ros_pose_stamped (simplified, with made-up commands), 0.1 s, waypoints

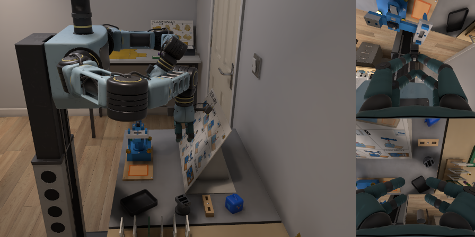R 385 -201 1040, 0 0 -100, 1 -100 0, 33, tips 19 -25 109, 19 25 109, -19 25 110, -19 -25 109. L 249 -8 1115, -55 -14 -82, 27 -96 -2, 8, tips 19 10 130, 19 -14 131, -19 -3 129, -19 7 129. Base. Camera 294 -1145 1572, 7 90 -43, 100 -7 2
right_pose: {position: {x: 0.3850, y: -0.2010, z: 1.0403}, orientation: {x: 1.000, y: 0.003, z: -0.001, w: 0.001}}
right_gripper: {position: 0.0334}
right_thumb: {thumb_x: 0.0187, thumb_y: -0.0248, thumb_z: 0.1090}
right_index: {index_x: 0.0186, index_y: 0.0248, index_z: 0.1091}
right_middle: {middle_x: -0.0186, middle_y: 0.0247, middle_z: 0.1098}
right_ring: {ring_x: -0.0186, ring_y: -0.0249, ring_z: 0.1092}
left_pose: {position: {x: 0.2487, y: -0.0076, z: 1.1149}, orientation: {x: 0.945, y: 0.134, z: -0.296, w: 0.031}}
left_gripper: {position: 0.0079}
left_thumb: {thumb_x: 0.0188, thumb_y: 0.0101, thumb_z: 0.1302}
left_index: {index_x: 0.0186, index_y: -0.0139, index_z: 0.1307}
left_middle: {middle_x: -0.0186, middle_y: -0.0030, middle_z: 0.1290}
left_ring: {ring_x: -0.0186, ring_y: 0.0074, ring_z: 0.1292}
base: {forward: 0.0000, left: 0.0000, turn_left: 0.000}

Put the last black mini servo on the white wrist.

right_pose: {position: {x: 0.3852, y: -0.2009, z: 1.0404}, orientation: {x: 1.000, y: 0.000, z: -0.002, w: 0.001}}
right_gripper: {position: 0.0332}
right_thumb: {thumb_x: 0.0187, thumb_y: -0.0252, thumb_z: 0.1090}
right_middle: {middle_x: -0.0186, middle_y: 0.0247, middle_z: 0.1099}
right_ring: {ring_x: -0.0186, ring_y: -0.0255, ring_z: 0.1091}
left_pose: {position: {x: 0.2129, y: -0.0365, z: 1.0233}, orientation: {x: 0.953, y: 0.001, z: -0.302, w: -0.008}}
left_gripper: {position: 0.0000}
left_thumb: {thumb_x: 0.0188, thumb_y: -0.0050, thumb_z: 0.1228}
left_index: {index_x: 0.0186, index_y: 0.0110, index_z: 0.1185}
left_middle: {middle_x: -0.0186, middle_y: 0.0169, middle_z: 0.1171}
left_ring: {ring_x: -0.0186, ring_y: -0.0122, ring_z: 0.1174}
base: {forward: -0.0003, left: 0.0000, turn_left: 0.000}
